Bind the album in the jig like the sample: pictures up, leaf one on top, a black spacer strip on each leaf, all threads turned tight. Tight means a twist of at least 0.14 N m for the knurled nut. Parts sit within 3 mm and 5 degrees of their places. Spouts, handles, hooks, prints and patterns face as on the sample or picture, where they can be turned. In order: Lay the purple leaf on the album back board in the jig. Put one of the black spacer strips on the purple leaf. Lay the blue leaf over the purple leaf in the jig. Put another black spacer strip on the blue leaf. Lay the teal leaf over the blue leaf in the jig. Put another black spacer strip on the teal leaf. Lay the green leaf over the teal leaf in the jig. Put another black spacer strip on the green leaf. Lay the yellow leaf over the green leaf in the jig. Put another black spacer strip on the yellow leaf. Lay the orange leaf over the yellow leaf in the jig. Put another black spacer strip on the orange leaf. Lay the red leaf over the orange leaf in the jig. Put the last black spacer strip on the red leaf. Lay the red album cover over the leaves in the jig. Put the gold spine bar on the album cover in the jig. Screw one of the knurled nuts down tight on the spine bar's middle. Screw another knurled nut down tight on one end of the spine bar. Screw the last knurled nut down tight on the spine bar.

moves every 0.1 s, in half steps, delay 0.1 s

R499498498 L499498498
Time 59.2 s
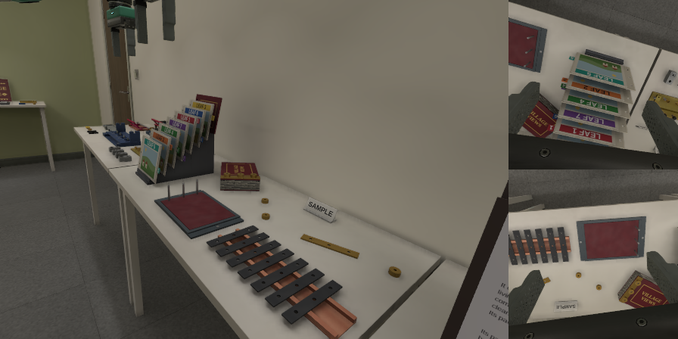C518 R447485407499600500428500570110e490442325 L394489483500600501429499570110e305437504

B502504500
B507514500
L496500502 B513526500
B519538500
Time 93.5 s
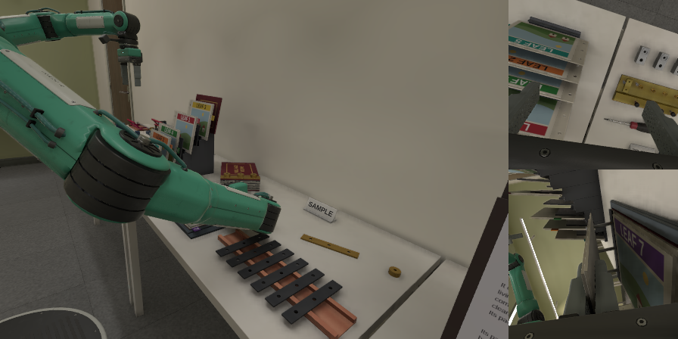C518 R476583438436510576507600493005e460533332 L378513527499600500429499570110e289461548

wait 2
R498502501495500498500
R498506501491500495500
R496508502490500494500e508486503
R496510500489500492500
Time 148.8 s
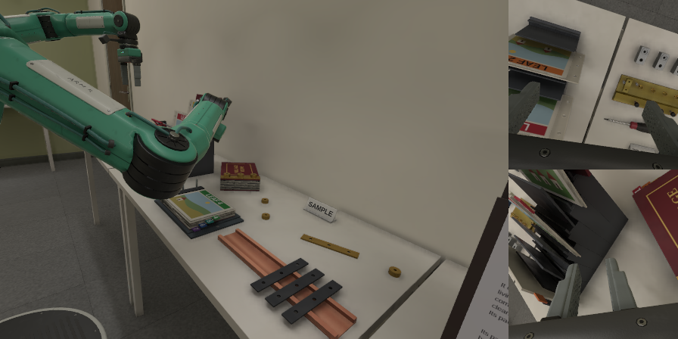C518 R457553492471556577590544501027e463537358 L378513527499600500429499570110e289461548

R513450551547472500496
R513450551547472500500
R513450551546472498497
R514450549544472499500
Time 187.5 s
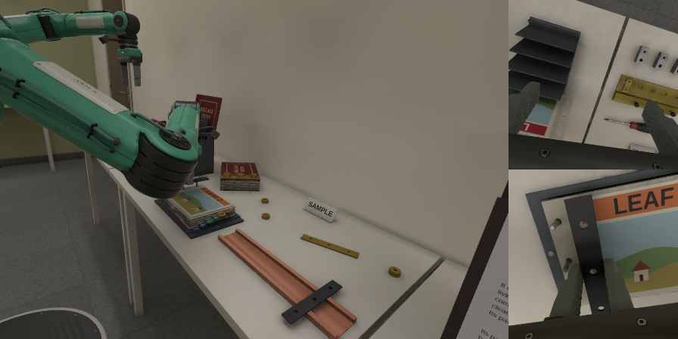C518 R451582452499600500564501423023e464537360 L378513527499600500429499570110e289461548

R480498523
R473500528
R476504524
R484508514
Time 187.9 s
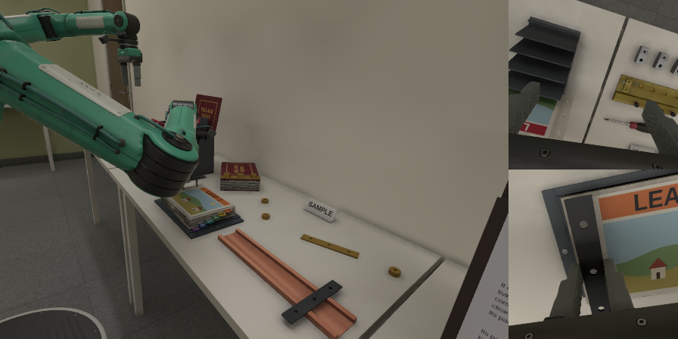C518 R447582457499600500564501423023e463538364 L378513527499600500429499570110e289461548

R495512503
R499512498
R499510498
R497510499
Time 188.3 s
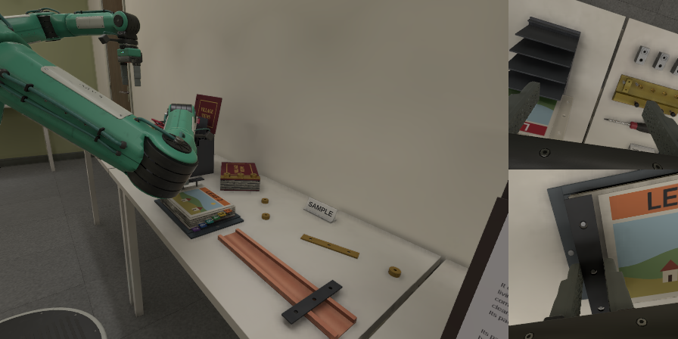C518 R446585458499600500564501423023e462540366 L378513527499600500429499570110e289461548

R497510499
hold
hold
hold
R499500498
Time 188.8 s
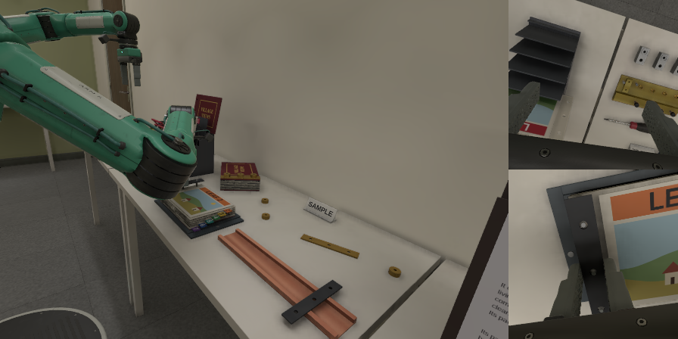C518 R446586458499600500564501423023e462540366 L378513527499600500429499570110e289461548

R500496500
hold
R499498498
R499502498
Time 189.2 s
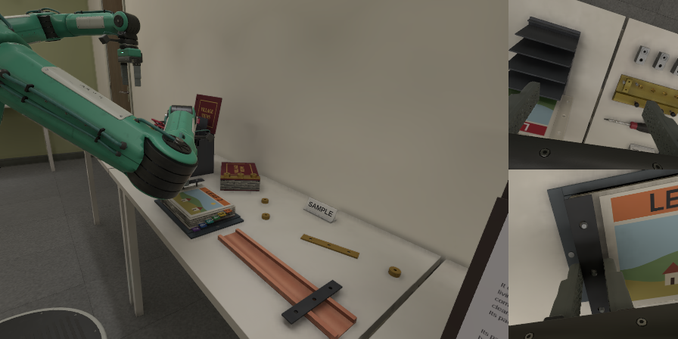C518 R446585458499600500564501423023e462540366 L378513527499600500429499570110e289461548

R499506498
hold
hold
R499500498
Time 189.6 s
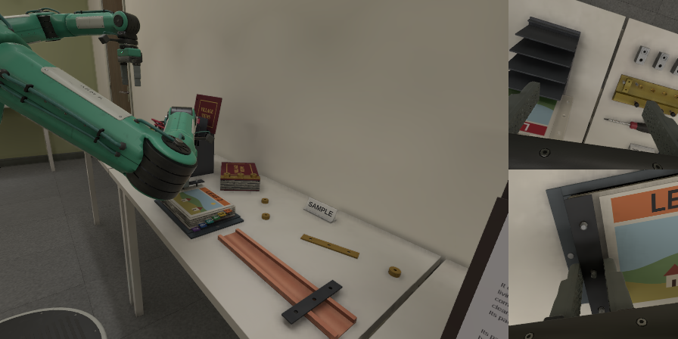C518 R446587458499600500564501423023e461541366 L378513527499600500429499570110e289461548

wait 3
R498502496501500502500
R496508497499500503500
R497508499
R497506499500500500510
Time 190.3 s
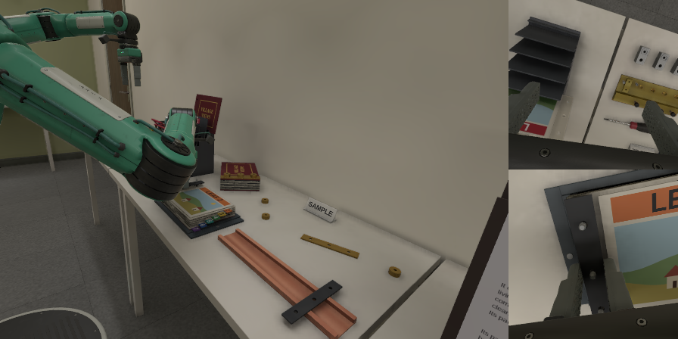C518 R446588458498600500564502423023e461541366 L378513527499600500429499570110e289461548

R499504498500500500508
R499500498
hold
hold
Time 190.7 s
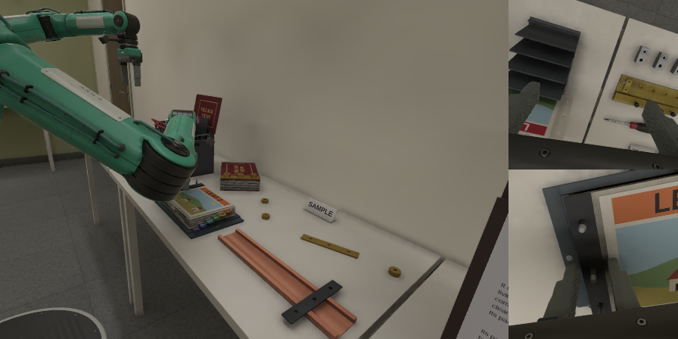C518 R446589458497600500564501423031e461541366 L378513527499600500429499570110e289461548

hold
R499478498502500499500
R500456500504498498500
R502442510513494499500
R502438523525486497500
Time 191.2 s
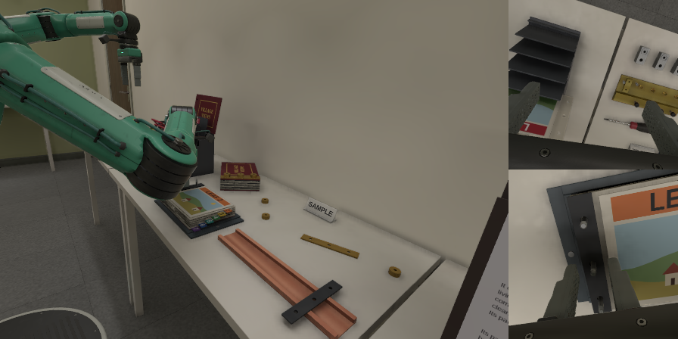C518 R446584458498600501564502423031e462540366 L378513527499600500429499570110e289461548

R505450533534478497500
R507466539541474498500
R506474541545474501500
R506474541545474501500
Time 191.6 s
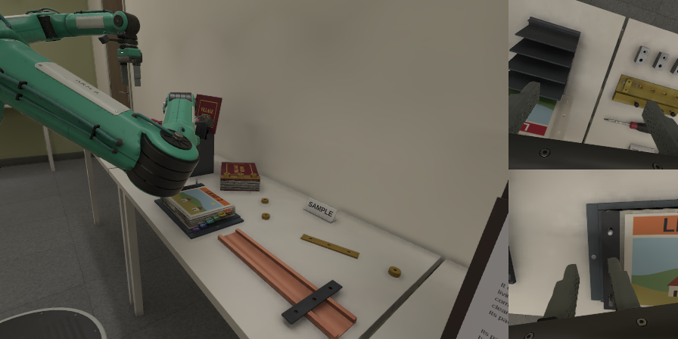C518 R447574465498597524575518436031e463537361 L378513527499600500429499570110e289461548

R504472542544472499500
R504470542544472499500
R502470541545472501500
R502470541547472500500
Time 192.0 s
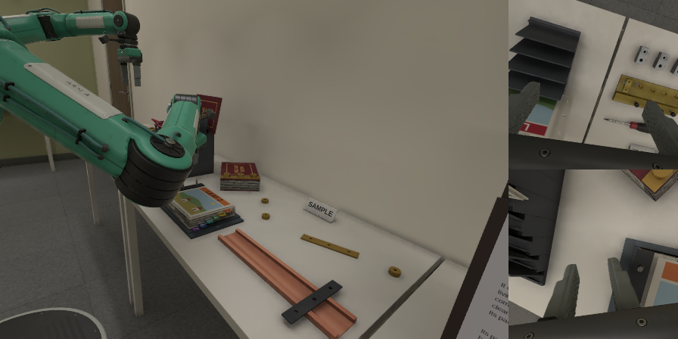C518 R448568475489584553585536462031e462538354 L378513527499600500429499570110e289461548

R504470540545472501500
R502468541545472501496
R502466541545472501500
R501466539544472499493
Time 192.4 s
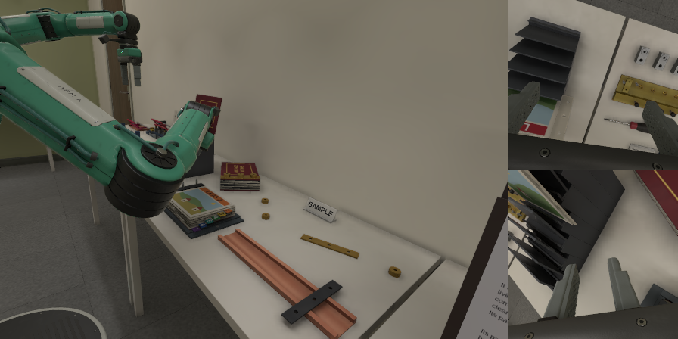C518 R449561484475562575590544494031e460541350 L378513527499600500429499570110e289461548

R502462541546474498500
R501464539547474500497
R498462538546472498500
R498462538546472498497
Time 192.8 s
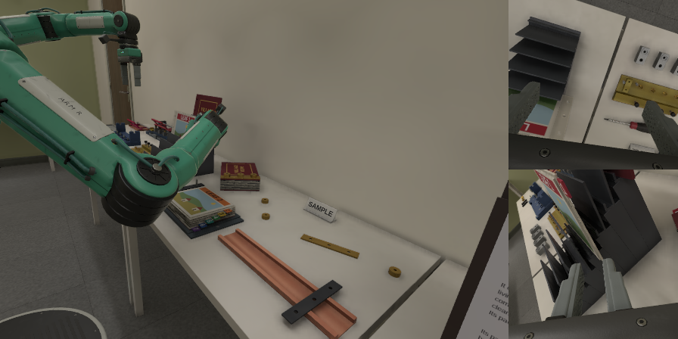C518 R450554493458534584587541526021e455549356 L378513527499600500429499570110e289461548

R500462538544472499500
R498466534542474500500
R499472527533480500500
R499480516522486499500
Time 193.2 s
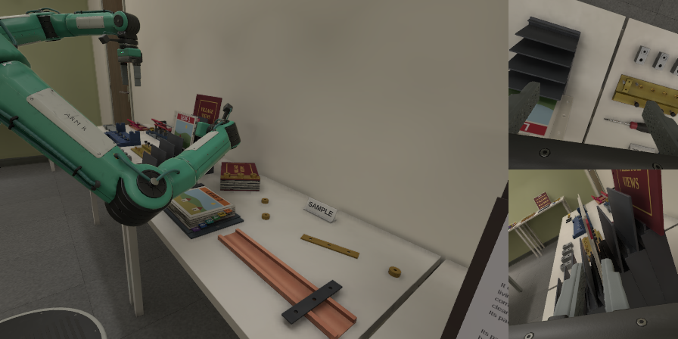C518 R451546501441507581579527555018e448557371 L378513527499600500429499570110e289461548

R499488507511494499500
hold
R498498496500500500500
hold
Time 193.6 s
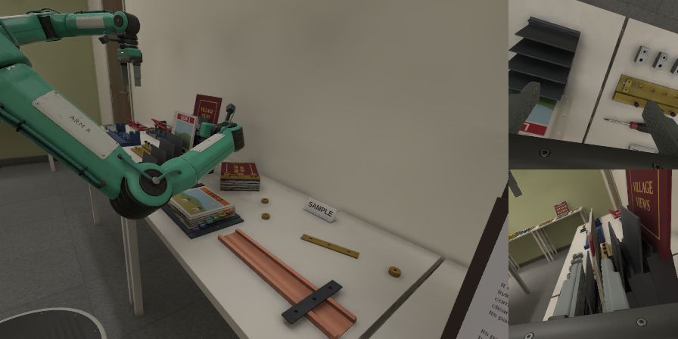C518 R451544504437498577575521562018e446558377 L378513527499600500429499570110e288461548

R496500502
R485500516
R472498531
R461496545
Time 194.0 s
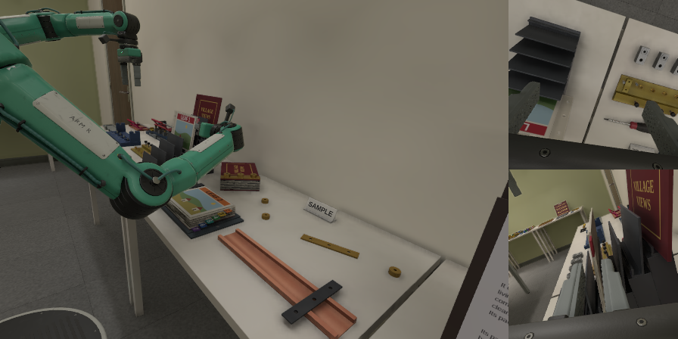C518 R450544505436499577575521562018e446558378 L378513527499600500429499570110e288461548

R454496553
R450498554
R457500549
R471498533
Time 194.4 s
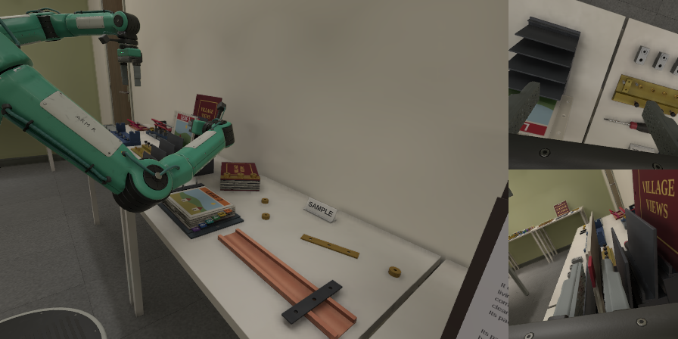C518 R439544517436499577575521563018e442559389 L378513527499600500429499570110e289461548

R483498517
R493498503
hold
R498498496500500500482
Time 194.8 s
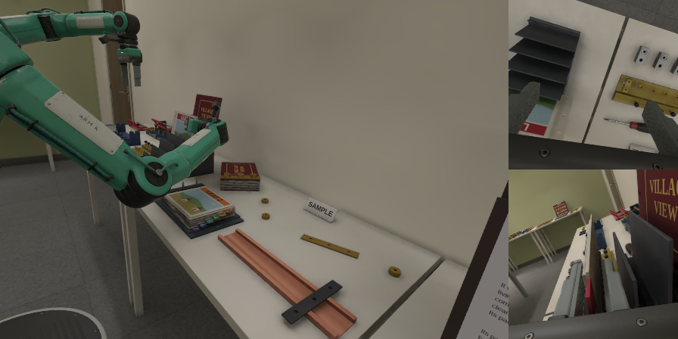C518 R436544521436499577575521562018e441559391 L378513527499600500429499570110e288461548

hold
R499498498
hold
hold
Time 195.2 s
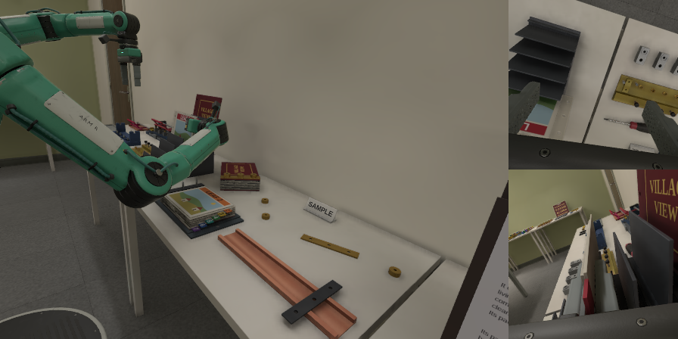C518 R436544521436499577575521562005e441559391 L378513527499600500429499570110e288461548

hold
R506490489
R517484474
R533486453
R548494433e513502456
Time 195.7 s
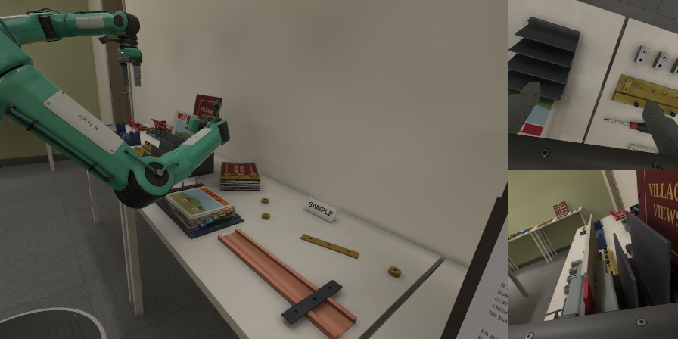C518 R438542519436499577575521562005e443558389 L378513528499600500429499570110e288461548

R560496421
R565498417
R567498413
R567498413
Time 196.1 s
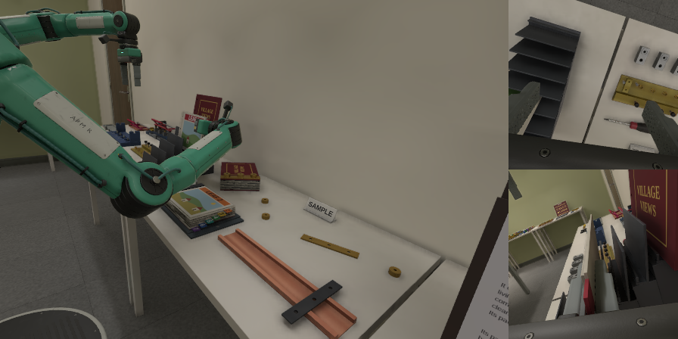C518 R450542503437499577575521562005e446558377 L378513527499600500429499570110e288461548

R567498413
R567498413
R566500414499500503500
R561504418494500507500
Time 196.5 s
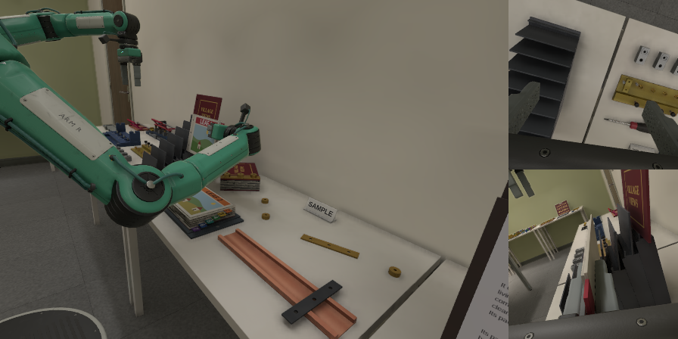C518 R466542485437499577575521562005e450556364 L378513527499600500429499570110e288461548

R541508437487500515500
R522514457479500521500
R510520469474502525500
R506520475473502528500
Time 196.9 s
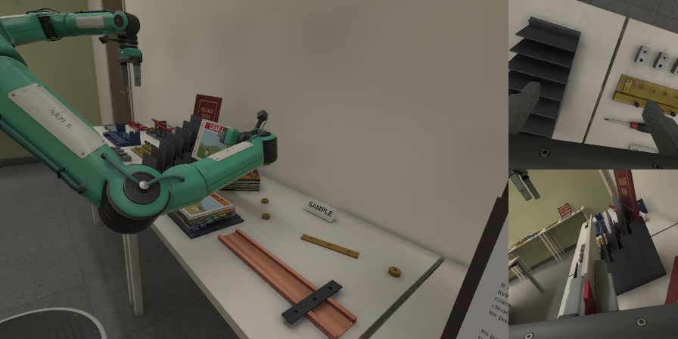C518 R476544470437500577572535560005e452552355 L378513527499600500429499570110e288461548

R505520473475502527500
R504522471475502527500
R503524470475502527500
R503526468473502528500
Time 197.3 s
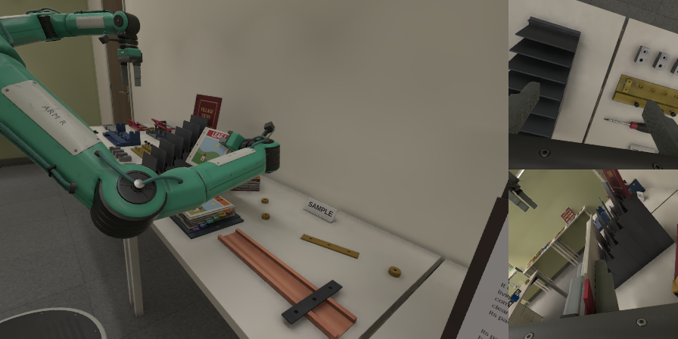C518 R478549465438502578563560549005e453551349 L378513527499600500429499570110e289461548

R503526468475502527500
R501530469475502527500
R500532467475502527500
R499532465474502525500
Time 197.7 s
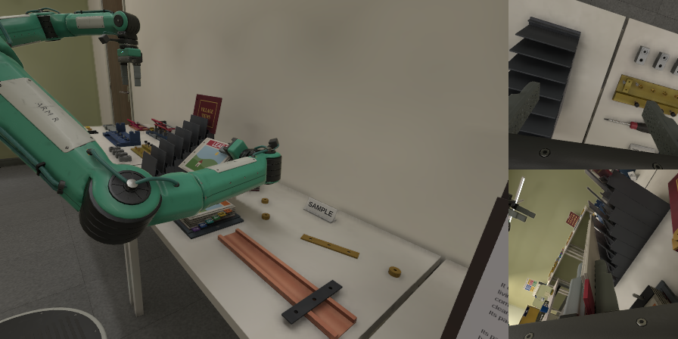C518 R479556458438504578549580535005e453549343 L378513527499600500429499570110e289461548

R497534461474502525500
R495536461475502527500
R492540460473502528500
R492542460473502528500
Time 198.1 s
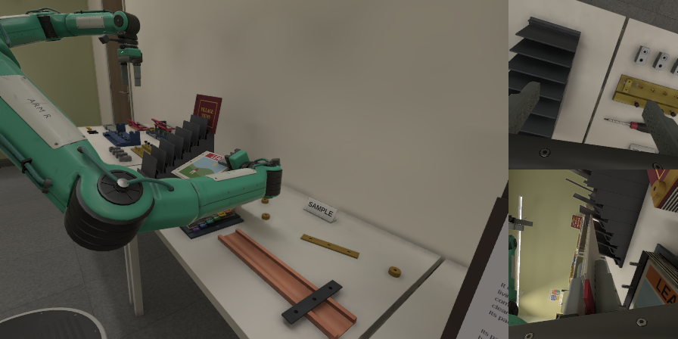C518 R478564450438506578531593517005e452547336 L378513527499600500429499570110e289461548

R492544460475500527500
R489546459476500524500
R489536468483502519500
R492524477488502512500
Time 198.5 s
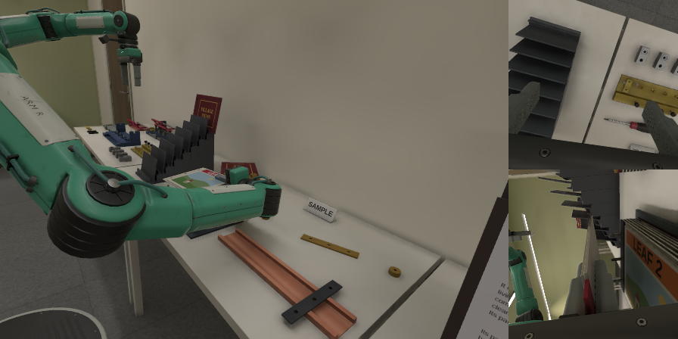C518 R477574441437508577511599498005e451546331 L378513527499600500429499570110e289461548

R495512489494500507500
hold
hold
R497496499499500498500
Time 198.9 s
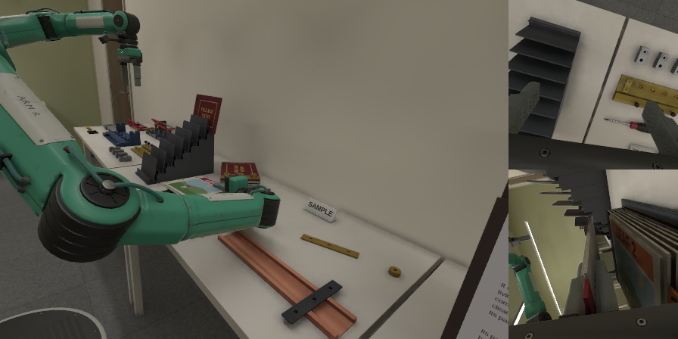C518 R476578438437508577504600493005e450546330 L378513527499600500429499570110e289461548

hold
hold
R498498501
hold
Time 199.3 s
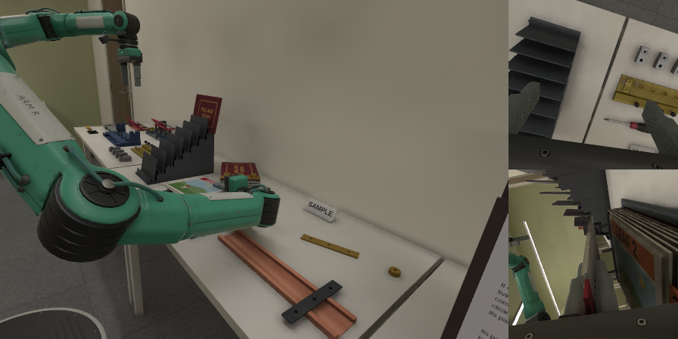C518 R476577438437509577505600492005e450546329 L378513527499600500429499570110e289461548

R498502501
R498506501
R496512500
R497516499
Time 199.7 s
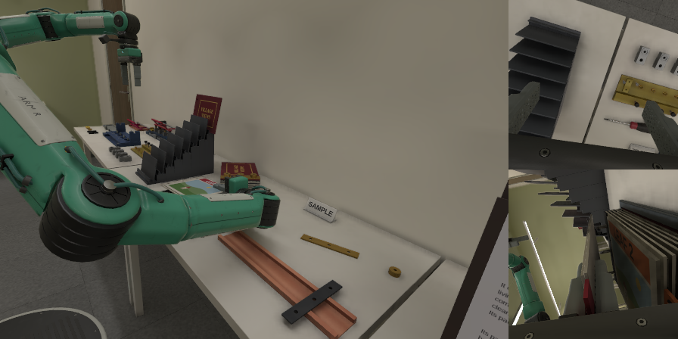C518 R476579439437509577505600492005e450547330 L378513527499600500429499570110e289461548

R497518499
R498518501
R498514501
hold
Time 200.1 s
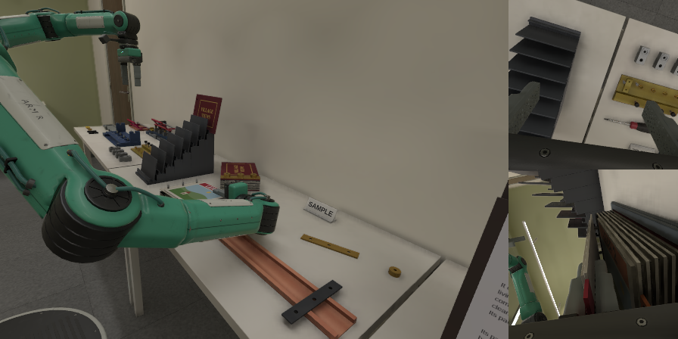C518 R476583439437509577505600493005e449548332 L378513527499600500429499570110e289461548

R497498499
hold
hold
R497498499500500500513
hold
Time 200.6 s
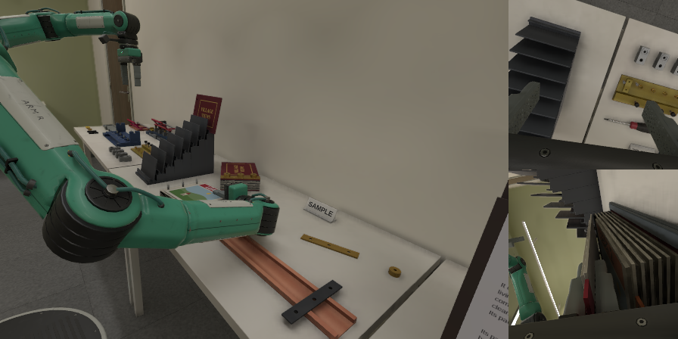C518 R476583439437509577505600492005e449549332 L378513527499600500429499570110e289461548

hold
hold
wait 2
R510498484
R523498469
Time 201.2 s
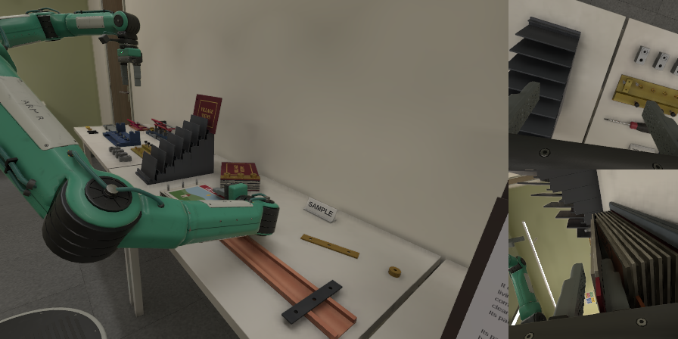C518 R476583439437509577505600492018e449549332 L378513527499600500429499570110e289461548

R532500456
R537500452
R540500448
R538494449
